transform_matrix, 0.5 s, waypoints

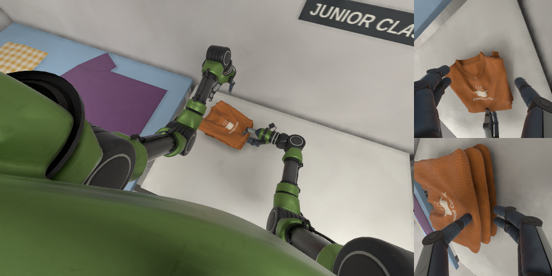R 521 -34 52, 11 59 -80, -15 -79 -60, 37, tips 0 -28 146, 12 26 147, -12 26 147. L 637 173 177, -16 11 -98, 79 -58 -19, 114, tips 0 66 145, 12 -65 146, -12 -65 147. Base. Camera 90 22 883, 38 15 -91, 38 -93 0
right matrix: 0.983 -0.151 0.109 0.521 -0.186 -0.785 0.591 -0.034 -0.003 -0.601 -0.800 0.052; gripper: 0.037; thumb: 0.000 -0.028 0.146; index: 0.012 0.026 0.147; middle: -0.012 0.026 0.147
left matrix: 0.589 0.792 -0.158 0.637 0.808 -0.579 0.112 0.173 -0.002 -0.194 -0.981 0.177; gripper: 0.114; thumb: 0.000 0.066 0.145; index: 0.012 -0.065 0.146; middle: -0.012 -0.065 0.147
base: 0.000 0.000 0.000

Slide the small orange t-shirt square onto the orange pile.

right matrix: 0.983 -0.143 0.118 0.521 -0.186 -0.743 0.643 -0.042 -0.004 -0.654 -0.757 0.063; gripper: 0.050; thumb: 0.000 -0.034 0.146; index: 0.012 0.033 0.147; middle: -0.012 0.033 0.147
left matrix: 0.589 0.792 -0.158 0.637 0.808 -0.579 0.113 0.174 -0.002 -0.194 -0.981 0.177; thumb: 0.000 0.065 0.146; index: 0.012 -0.064 0.146
